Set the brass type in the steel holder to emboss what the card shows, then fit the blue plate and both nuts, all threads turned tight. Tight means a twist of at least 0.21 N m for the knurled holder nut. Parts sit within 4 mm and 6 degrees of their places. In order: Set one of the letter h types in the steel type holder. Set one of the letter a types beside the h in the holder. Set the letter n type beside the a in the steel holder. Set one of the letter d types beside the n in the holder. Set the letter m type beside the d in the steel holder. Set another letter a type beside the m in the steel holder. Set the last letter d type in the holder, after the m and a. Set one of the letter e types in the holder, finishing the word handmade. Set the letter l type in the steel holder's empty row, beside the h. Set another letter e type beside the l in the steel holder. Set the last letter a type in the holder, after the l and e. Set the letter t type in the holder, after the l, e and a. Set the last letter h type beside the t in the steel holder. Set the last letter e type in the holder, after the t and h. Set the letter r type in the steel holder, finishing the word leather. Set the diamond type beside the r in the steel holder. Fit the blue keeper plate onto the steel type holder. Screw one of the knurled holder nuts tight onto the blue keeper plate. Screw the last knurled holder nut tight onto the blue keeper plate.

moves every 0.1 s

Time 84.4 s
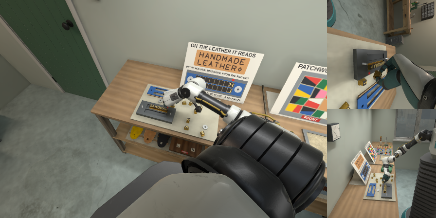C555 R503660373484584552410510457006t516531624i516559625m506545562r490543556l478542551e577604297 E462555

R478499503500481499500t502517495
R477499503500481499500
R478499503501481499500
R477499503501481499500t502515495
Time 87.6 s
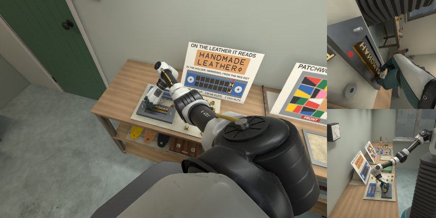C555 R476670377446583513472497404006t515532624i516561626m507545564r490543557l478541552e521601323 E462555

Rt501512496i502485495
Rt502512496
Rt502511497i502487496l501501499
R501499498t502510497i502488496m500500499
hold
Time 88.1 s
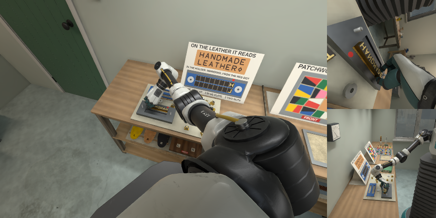C555 R476670377446583513472497404005t515532624i515560626m507545563r490543556l478542551e521601323 E462555

hold
R500499499t501507498i501491497
R500498499t500502499i500497499
R500497499t500499500i500501500
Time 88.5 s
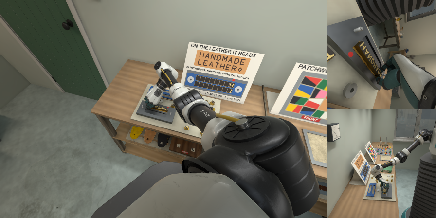C555 R476670377446583513472497404006t515532624i515561626m507545563r490543556l479542551e521601324 E462555

R500494499t500497500i500503500
R500488499t500496500i500503500
R500482498
R500476498t500500501i499502500m500500501
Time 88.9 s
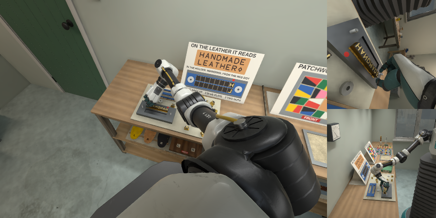C555 R476666377446583513472497404012t515528624i515565626m507545563r490543556l479542551e523603322 E462555

R500474497t500500501m500500504r500498504l500499501
R500481498m500499504r500499504l501498505
Rm500499507r500497504l500498504
Rm500500505r500499505l501498504
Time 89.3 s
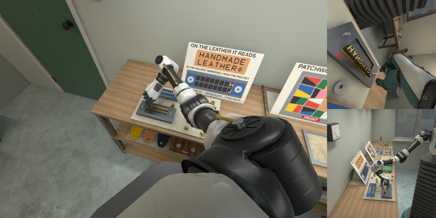C555 R476660377446583513472497404012t514528625i515566626m507543569r490540561l479540555e527604321 E462555

Rm499501504r500499505l500499504
Rm499500502r500501503l500500504
Rm500500502r500500502l500500502
Rm500500502l500500501
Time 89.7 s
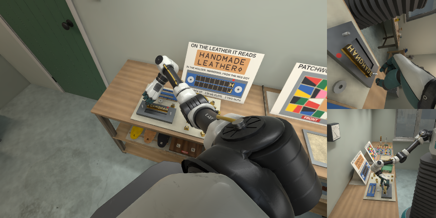C555 R476660377446583513472497404012t514528625i515566626m506544572r490540565l479539559e527604321 E462555

R501497497m500500502
R501497496m500500502
hold
hold
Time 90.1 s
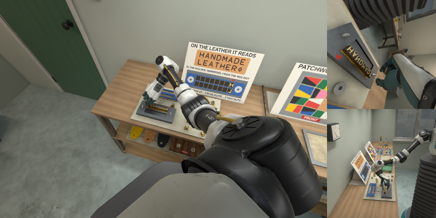C555 R476660376446583513472497404012t514528625i515566626m506543574r490540566l479539559e528605320 E462555

hold
B499499500
B493495500
B485489500
B480486501
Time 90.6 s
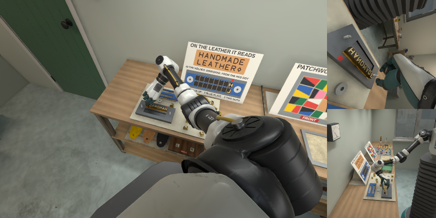C555 R477660376446583513472497404012t514528625i515566626m506543574r490540566l479539559e530605320 E462555

B481487500
B488492500
hold
hold
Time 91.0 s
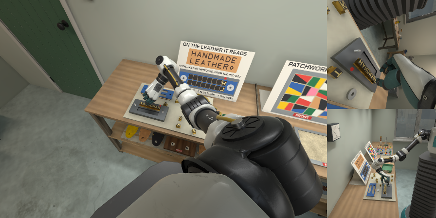C555 R475660377446583513472497404012t514528625i515566626m506543574r490540566l479539559e525605321 E462555

hold
hold
hold
hold
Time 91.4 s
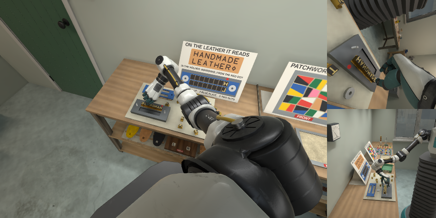C555 R476660376446583513472497404012t514528625i515566626m506543574r490540566l479539559e529605320 E462555

hold
hold
hold
R502499501500504500500t500498500i500502500
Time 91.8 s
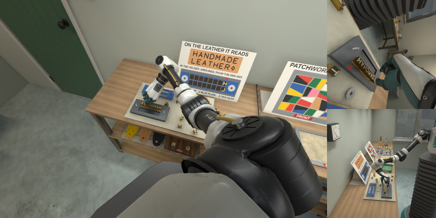C555 R476660376446583513472497404012t514528625i515566626m506543574r490540566l479539559e527605320 E462555

R506499503501508501500
R510499504501513501500
R511499505501516501500
R512500507501518501500t501499500
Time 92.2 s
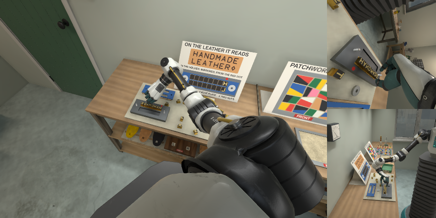C555 R479660379448583522457498410015t514526625i515568626m506544574r490540566l479539559e536607317 E462555

R512500508501518501500
R512500507501519501500
R513499507501519501500
R515499507501519501500
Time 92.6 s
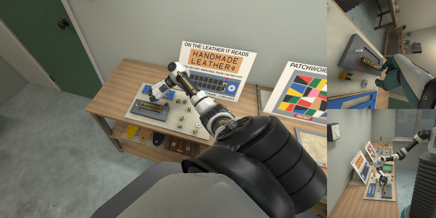C555 R484661383454582535437498422015t515525625i515568626m506544574r490540566l479539559e547609313 E462555

R516499506501519501500
R516500505501519501500
R517500505501519500500
R518499505501519500500
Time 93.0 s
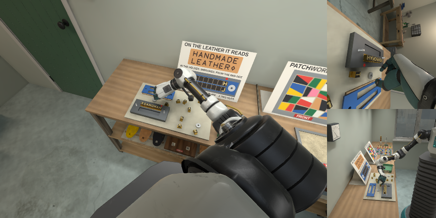C555 R491661386465581546419498442015t515525625i515568626m506544574r490540566l479539559e558610308 E462555

R519499504500519500500
R520498504500519499500
R522498504500520499500
R523498503499519499500
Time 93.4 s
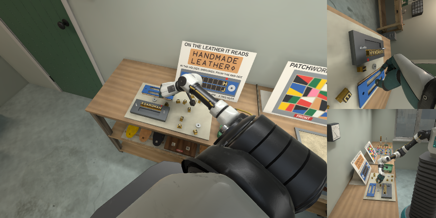C555 R499661389479582554406498466015t515525625i515568626m506544574r490540566l479539559e567608302 E462555

R524499502499519499500
R526498501499519500500
R527499500498519500500
R529498500497519499500
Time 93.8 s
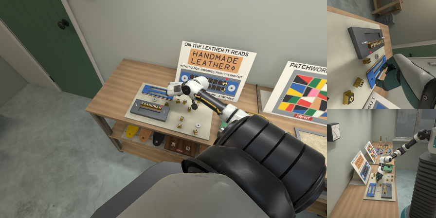C555 R512661390497583555400499496015t515525625i515568626m506544574r490540566l479539559e576605298 E462555

R530499500497519499500
R532499500497520500500
R533500499497520501500
R534499498496519501500
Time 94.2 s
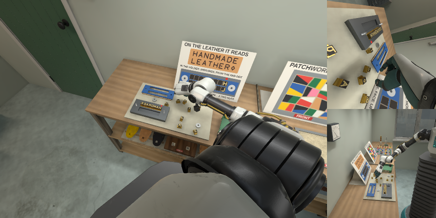C555 R526662390511586550403499523015t515525625i515568626m506544574r490540566l479539559e583600295 E462555

R536500498496519501500
R537500498496520501500
R538500497496520501500
R539499496496520502500
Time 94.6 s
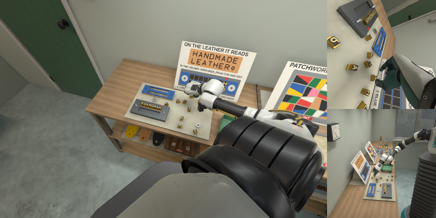C555 R542662389522589540413499549015t515525625i515568626m506544574r490540566l479539559e591592295 E462555

R539499496496519502500
R538500496496518502500
R534500497496517503500
R528502497497514503500
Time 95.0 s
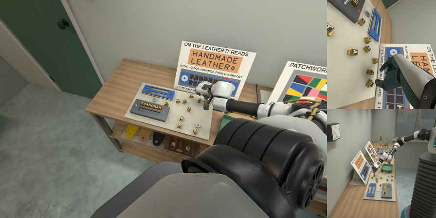C555 R557663388528592529428500569015t515525625i515568626m506544574r490540566l479539559e597580297 E462555

R520504497498510502500
R511503498499506501500
hold
hold
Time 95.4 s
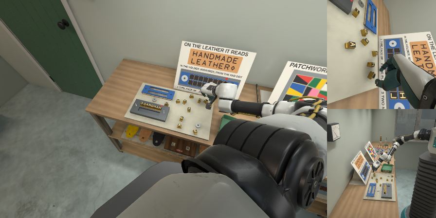C555 R563665387528593525435500576015t515525625i515568626m506544574r490540566l479539559e597578297 E462555

hold
hold
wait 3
R500503501
R501510502
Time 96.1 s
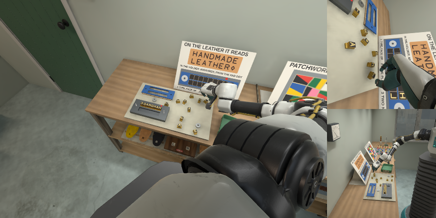C555 R563665387528593525435500576015t515525625i515568626m506544574r490540566l479539559e597580296 E462555

R501515502
R500515501500499500500t500506500i501492500
R499512500
R499509499t500506499
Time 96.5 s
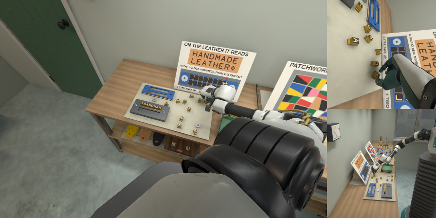C555 R564672388528593525434500575008t515530625i516562626m506544574r490540566l479539559e593590292 E462555

R498505499i500496499
Rt500508498i501491497m500500498r500500499l500500499
R499499499t501512496i502486495m500500497r500500497l501500497
Rt502516495i503484494m500500497
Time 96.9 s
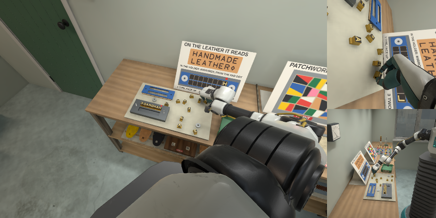C555 R563673388528593525434500575006t515531624i516560626m506544573r491540565l479539559e592592292 E462555

Rm500500497r500500497l501501497
R499497499t502516495i503483494m500500497r500500497
R499492499t502517495m500500497l500500498
R499487500m500500497r499500497l500500498
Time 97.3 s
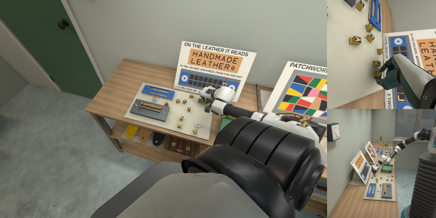C555 R564673388528593525434500575005t515531624i516559625m507544569r491540561l479540555e592591292 E462555

R500482500t502515495i502485494m500500497l500500498
R498478499500499499500t502513496i502487495m500500497r500501497l500501498
R491477499499496498500t502511497i502489496m500500497l500501498
R482478499498492498500t501510498i501490497m500500497
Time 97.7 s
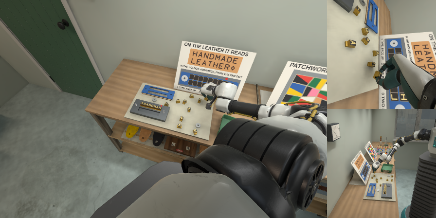C555 R562665388528593525432501574005t515531624i516559625m507544565r490541558l479541552e596581296 E462555

R474483499497488497500t501510497m500501498r500501499l500501499
R469487499496485496500t501511497l500501499
R464492499496483496500t501509498r499501499
R462495498496482495500t501508498i501491497r499501499
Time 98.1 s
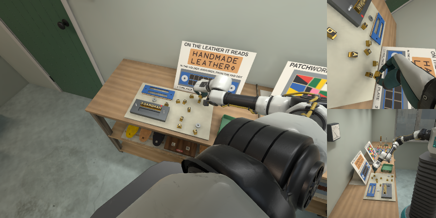C555 R553661388528592526421507562006t515531624i516560626m507545563r490542557l478542551e595580300 E462555

R462497497497481495500t501507498i501492497r499501499
R463497498498480495500t501506498i501494498m500500501r500501500l500500501
R464497498498480495500r500500501
R464497497498480496500t501510497i501491497
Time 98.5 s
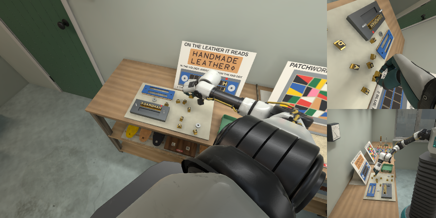C555 R536660388527591530408515535007t515531624i516559625m507545564r490542556l478542552e586593300 E462555

R466497496498481496500t501515496i502486495
R467497496499481496500t502518495i503483494r500501499
R469497495500481496500t502518494i503482493m500500499l501500499
R471498494500481497500t501516495i503483494
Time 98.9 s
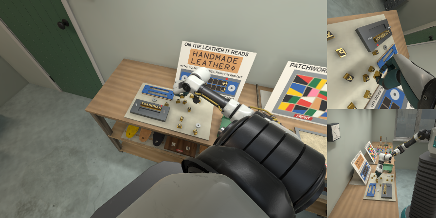C555 R523659386523591536403521509005t516532624i516559625m507545564r490543556l478542552e575603301 E462555

R472498493500481497500t501514496i503485495
R473498493500481498500t501513496i502486495
R475498492500481498500t501511497i502487496
R477499491500481498500t501510497i501489496
